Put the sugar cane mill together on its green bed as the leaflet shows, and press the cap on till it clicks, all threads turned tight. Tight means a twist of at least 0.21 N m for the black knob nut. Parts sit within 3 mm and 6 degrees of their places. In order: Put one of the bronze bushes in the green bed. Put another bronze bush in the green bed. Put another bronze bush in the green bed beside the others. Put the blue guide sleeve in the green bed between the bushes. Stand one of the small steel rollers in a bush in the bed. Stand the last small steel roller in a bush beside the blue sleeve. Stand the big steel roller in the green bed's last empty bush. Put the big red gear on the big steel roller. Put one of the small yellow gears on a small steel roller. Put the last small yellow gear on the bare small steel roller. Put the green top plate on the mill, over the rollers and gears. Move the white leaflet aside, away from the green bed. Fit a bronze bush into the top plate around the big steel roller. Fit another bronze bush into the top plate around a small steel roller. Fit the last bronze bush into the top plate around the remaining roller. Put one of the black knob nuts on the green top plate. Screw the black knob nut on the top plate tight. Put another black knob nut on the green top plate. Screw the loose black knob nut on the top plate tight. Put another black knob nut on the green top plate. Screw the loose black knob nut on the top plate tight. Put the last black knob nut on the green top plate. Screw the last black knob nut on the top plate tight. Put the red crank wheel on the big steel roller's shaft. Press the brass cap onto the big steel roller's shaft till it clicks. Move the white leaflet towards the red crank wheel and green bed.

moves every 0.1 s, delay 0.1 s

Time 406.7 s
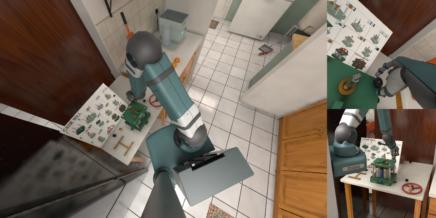C564 R441686357498600501428498570011t501528625i530563626m507545570e488552317

Rt508513499i494487497
Rt510513498i493487496
Rt511509499i494490497
Rt511508499
Rt512508498i494490496
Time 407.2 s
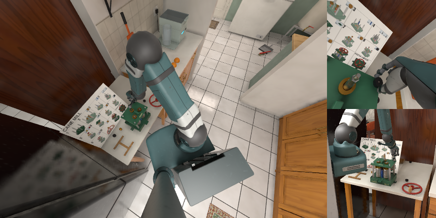C564 R441686357498600501428498570004t502532625i528558626m507545570e488552318

Rt512509498i493490496
Rt513510497i493490495
Rt513511497i493490496
Rt513513496i494489495
R501500500t512514496i496488496
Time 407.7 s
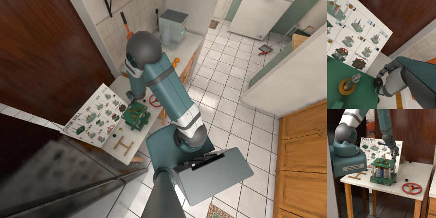C564 R441687357498600501428498570011t508527625i520562626m507545570e488552317

Ri498487496
Rt504499500i498501500
R500500500t501496500i499504500
Rt499496500i501504500
Rt494498500i506502500
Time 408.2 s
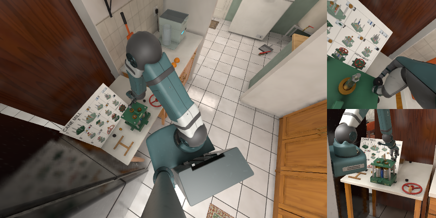C564 R441687357498600501428498570017t516524625i515567626m507545570e488552318

Rt488502500i512498500
Rt485506500i514494500
Rt489508500i511492500
Rt497509499i503491499
Rt506512499i496488497
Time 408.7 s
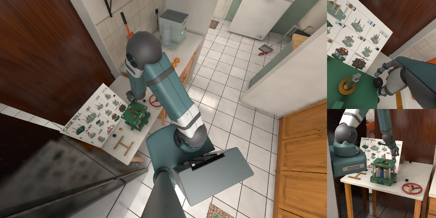C564 R441687357498600501428498570009t500529625i531561627m507545570e488552318

Rt510513498i493487496
Rt511508499i494490497
Rt511508499i494491497
hold
Rt511509498i493491496
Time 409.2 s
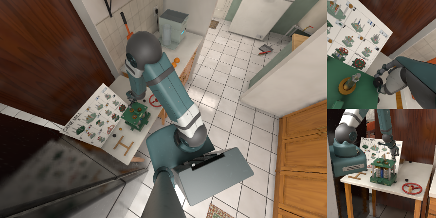C564 R441687357498600501428498570005t504531625i527558626m507545570e488552317

Rt512510498i493491496
Rt512510497i493490496
Rt512512496i495489495
Rt511513496i496488496
hold
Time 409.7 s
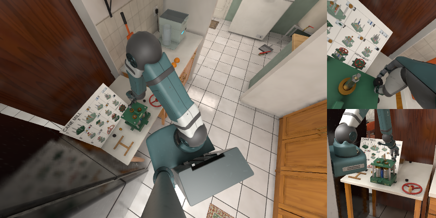C564 R441687357498600501428498570011t512528625i518562626m507545570e488552317

Rt504499500i497501500
Rt502496500i498504500
Rt501495500i499505500
Rt497497500i504503500
Rt490500500i510500500
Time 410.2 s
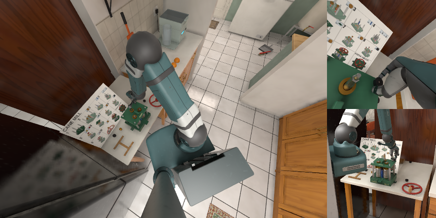C564 R441687357498600501428498570018t515523625i516567626m507545570e488552318

Rt485505500i514496500
Rt486508500i513493500
Rt493509499i506492499
Rt502511499i498489498
Rt509513498i493487496
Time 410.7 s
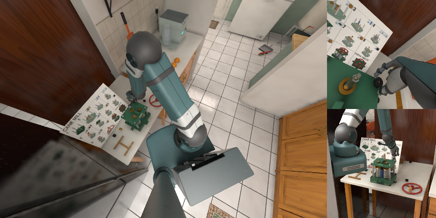C564 R441687357498600501428498570006t500531625i531560626m507545570e488552318

Rt512509499
Ri494491497
Rt511507499
Rt512508499i494491497
Rt512509498i494491496
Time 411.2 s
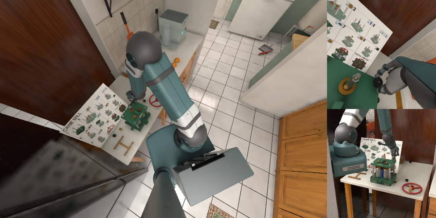C564 R441687357498600501428498570005t504532625i527558626m507545570e488552318

Rt512510497i493490496
Rt513511497i494490496
Rt512512496i495489496
Rt511513496i497488496
Rt505500500i496501500
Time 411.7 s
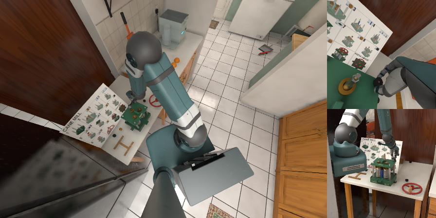C564 R441687357498600501428498570011t513527625i518563626m507545570e488552317

Rt503498500i497503500
Rt502496500i498505500
Rt500497499i502504499
Rt493499500i507501500
Rt487503500i513497500
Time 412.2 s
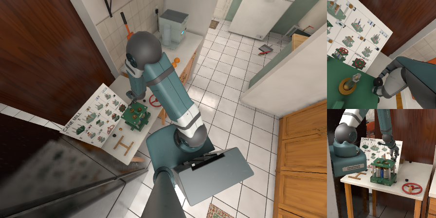C564 R441687357498600501428498570017t515523625i516567626m507545570e488552318

Rt485506500i514494500
Rt490508500i509493500
Rt499510500i502491499
Rt507513499i495488497
Rt510513498i492486496
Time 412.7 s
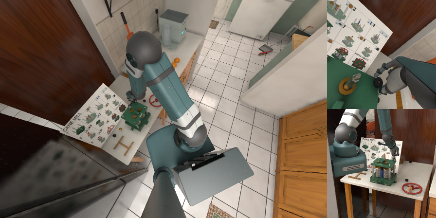C564 R441687357498600501428498570003t501533625i530558626m507545570e488552318

Rt511508499i494490497
hold
Rt512508498i495491496
Rt512509498i493491496
Rt513509497i493491496
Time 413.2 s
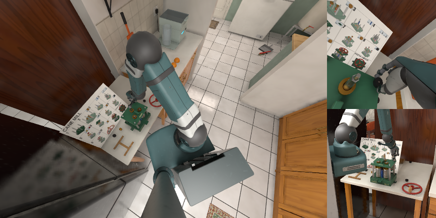C564 R441687357498600501428498570006t504531625i526559626m507545570e488552317

Rt513510497i493490496
Rt513512497i495489496
Ri496488496
Rt510514496
Rt504499499i497502499
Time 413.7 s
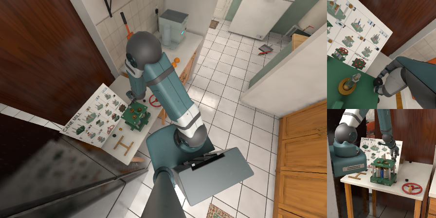C564 R441687357498600501428498570012t513527625i517563626m507545570e488552318

Rt503496499i498504499
Rt501496500i500505500
Rt495498500i504503500
Rt489501500i511499500
Rt485506500i514495500
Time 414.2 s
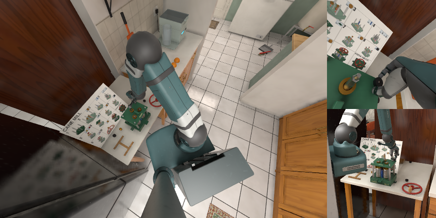C564 R441687357498600501428498570018t513523625i518568626m507545570e488552318

Rt487507500i512493500
Rt495509500i505492500
Rt504512499i497489498
Rt510514499i493486497
Rt511509499
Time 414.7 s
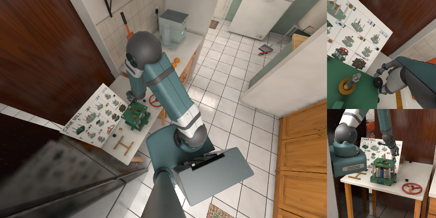C564 R441687357498600501428498570003t502533625i529558626m507545570e488552318

Rt511508499i494490497
Ri494491496
R500501500t511508498i493491496
Rt512509497i493491495
Rt513510497i493490496
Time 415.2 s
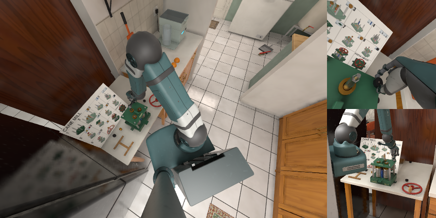C564 R441687357498600501428498570007t505530625i524560626m507545570e488552318

Rt513512497i494489496
Rt512513496i495488496
hold
Rt505500500i497501500
Rt503498500i499503500
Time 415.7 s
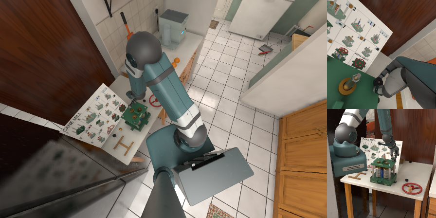C564 R441687357498600501428498570013t514526625i515563626m507545570e488552318

Rt502497500i500505500
Rt498498499i503503499
Rt491500500i508501500
Rt486504500i513496500
Rt486507500i514493500
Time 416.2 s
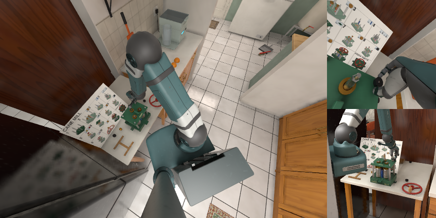C564 R441687357498600501428498570017t510524625i520567626m507545570e488552318

Rt492508500i508492500
Rt501510499i500490498
Rt508513499i494487497
Rt510513498i493487496
Rt511508499i494490497
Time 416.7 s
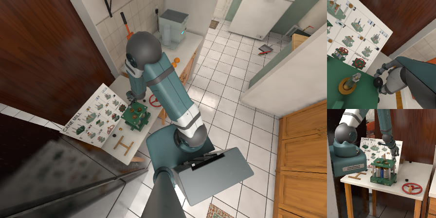C564 R441687357498600501428498570004t502532625i530558626m507545570e488552318

Rt511508499i494490497
Rt512508498i494491496
Rt512509498i493490496
Rt513510497i493490495
Rt513511497i493490496
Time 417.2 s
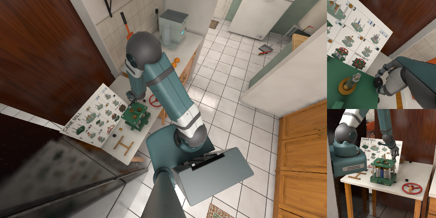C564 R441687357498600501428498570008t505530625i525560626m507545570e488552318

Rt513513497i494489496
Rt512514496
Ri498487496
Rt504499499i497502499
Rt502496500i498504500
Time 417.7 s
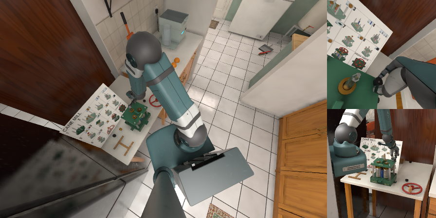C564 R441687357498600501428498570012t515527625i516563626m507545570e487552318

Rt499496500i500504500
Rt494498500i506502500
Rt488502500i512498500
Rt485506500i515494500
Rt489508500i511493500
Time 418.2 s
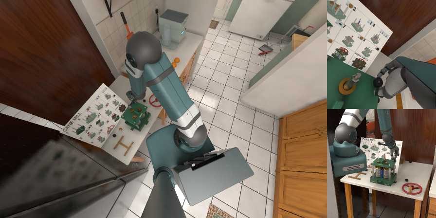C564 R441687357498600501428498570017t507524625i524566626m507545570e488552318

Rt497510500i503491499
Rt506512499i496488497
Rt510514498i493486496
Rt512509499i494490497
Ri494491497
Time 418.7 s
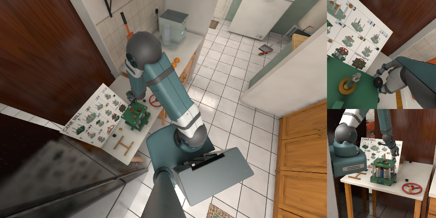C564 R441687357498600501428498570003t502533625i529557626m507545570e488552318

Ri493491497
Rt511509498i493491496
Rt512510497i493491496
Rt512511496i494490495
Rt512512496i495489496
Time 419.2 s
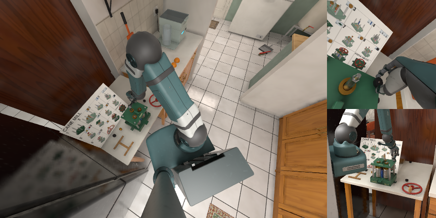C564 R441687357498600501428498570009t507529625i522561626m507545570e488552318

Rt511513496i496488496
hold
Rt503499500i497501500
Rt502496500i499504500
Rt501496500i499505500
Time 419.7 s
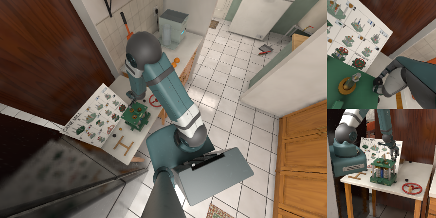C564 R441687357498600501428498570013t515526625i515564626m507545570e487552318

Rt497497500i503503500
Rt490500500i509500500
Rt485505500i514496500
Rt486507500i513493500
Rt494509499i507492499
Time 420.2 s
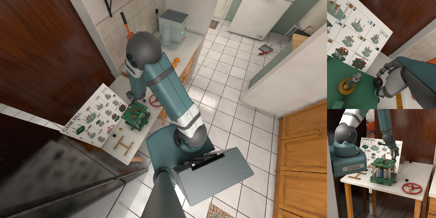C564 R441687357498600501428498570014t504525625i526565626m507545570e488552318

Rt503511499i499490498
Rt509513499i493487497
Rt511509499
Rt511508499
Ri495491497
